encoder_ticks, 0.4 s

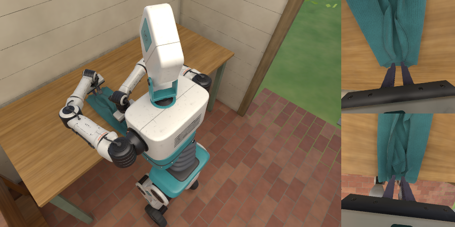R joints 91 2 -99 107 -89 90 -74, 304 18 61, 0 -16 -99, -3 -99 16, 20. L joints 85 10 -93 60 -105 63 -125, 661 14 63, 39 -16 -91, 3 99 -16, 20. Torso joints 335. Base. Camera -301 388 1053, 39 -46 -79, -74 -67 2
3086,2073,924,3266,1034,3073,1209,20,3014,2157,986,2733,850,2760,626,20,335,0,0,2048

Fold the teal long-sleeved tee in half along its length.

3085,2054,932,3219,1035,3071,1181,13,3026,2159,993,2725,869,2800,661,23,335,0,0,2048
